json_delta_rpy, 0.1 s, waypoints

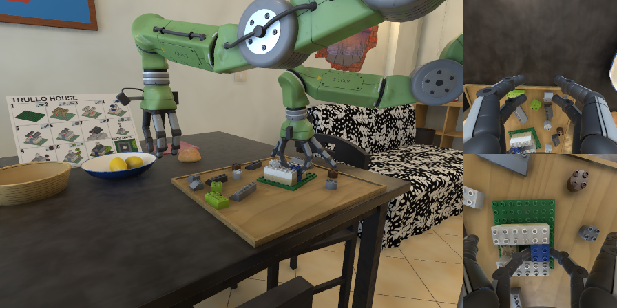R 392 -57 59, 4 -16 -99, -96 -27 0, 126, tips 18 -98 132, 18 104 128, -18 22 147, -18 -22 147. L 481 332 151, 0 0 -100, 100 1 0, 45, tips 18 30 147, 18 -30 147, -18 -31 146, -18 30 147. Base. Camera -137 540 303, 80 -54 -26, -56 -83 -1

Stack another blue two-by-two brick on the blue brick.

{"right": {"position": {"x": 0.2, "y": -0.1, "z": 0.1}, "rotation": {"roll": -0.2, "pitch": -0.1, "yaw": 0.0}, "thumb": {"thumb_x": 0.0, "thumb_y": 6.0, "thumb_z": 4.5}, "index": {"index_x": 0.0, "index_y": -1.6, "index_z": 0.7}, "middle": {"middle_x": 0.0, "middle_y": 3.2, "middle_z": -1.0}, "ring": {"ring_x": 0.0, "ring_y": -3.1, "ring_z": -1.0}}, "left": {"position": {"x": -0.2, "y": -0.3, "z": 0.2}, "thumb": {"thumb_x": 0.0, "thumb_y": -0.3, "thumb_z": -0.3}, "index": {"index_x": 0.0, "index_y": 0.4, "index_z": -0.4}, "middle": {"middle_x": 0.0, "middle_y": -0.6, "middle_z": 0.4}, "ring": {"ring_x": 0.0, "ring_y": -0.1, "ring_z": -0.6}}, "base": {"forward": 0.1, "left": -0.2, "turn_left": 0.0}}
